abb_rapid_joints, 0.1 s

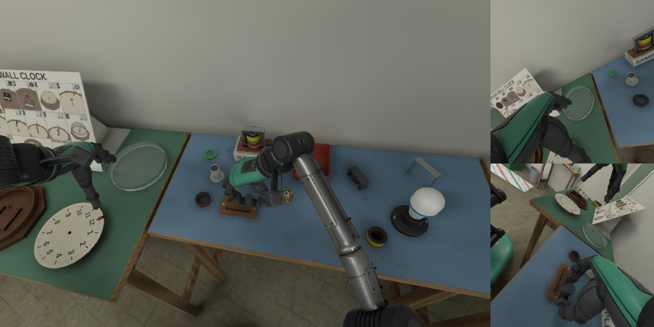R joints 25 48 -7 109 81 -88 -46, 456 -253 62, -1 -1 -100, 33 95 -2, 55, tips 15 10 124, 24 80 125, 6 80 125, -10 42 56, -22 42 51. L joints 98 39 -79 122 58 -94 79, 470 51 191, 0 1 -100, -100 0 0, 96, tips 15 12 123, 21 -106 124, 4 -106 125, -13 -107 122, -28 -104 102. Torso joints 215. Base. Camera 136 -278 617, 61 3 -79, -8 -99 -10
T_ROB_R: MoveAbsJ [25.1,48.2,-6.8,108.7,81.2,-88.3,-45.8], vmax, fine, tool0;
T_ROB_R: g_MoveTo 55.0;
T_ROB_R: Set_thumb [15.1,9.9,124.1];
T_ROB_R: Set_index [23.5,80.0,125.2];
T_ROB_R: Set_middle [6.4,79.9,125.1];
T_ROB_R: Set_ring [-10.1,42.5,56.0];
T_ROB_R: Set_little [-22.0,41.8,51.0];
T_ROB_L: MoveAbsJ [97.7,39.1,-78.7,122.4,58.0,-94.1,79.0], vmax, fine, tool0;
T_ROB_L: g_MoveTo 96.0;
T_ROB_L: Set_thumb [15.1,12.0,123.1];
T_ROB_L: Set_index [21.1,-105.7,124.2];
T_ROB_L: Set_middle [4.0,-106.3,125.3];
T_ROB_L: Set_ring [-12.5,-106.8,121.6];
T_ROB_L: Set_little [-28.1,-104.4,102.2];
Set_torso [215.2];
Set_base [0.0,0.0,0.0];

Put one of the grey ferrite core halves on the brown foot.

T_ROB_R: MoveAbsJ [27.6,45.8,-10.5,108.0,79.3,-87.7,-45.6], vmax, fine, tool0;
T_ROB_R: g_MoveTo 40.1;
T_ROB_R: Set_thumb [16.0,26.4,122.3];
T_ROB_R: Set_index [22.7,71.1,124.2];
T_ROB_R: Set_middle [6.2,71.0,123.3];
T_ROB_R: Set_ring [-10.5,42.0,56.5];
T_ROB_R: Set_little [-21.6,41.8,50.8];
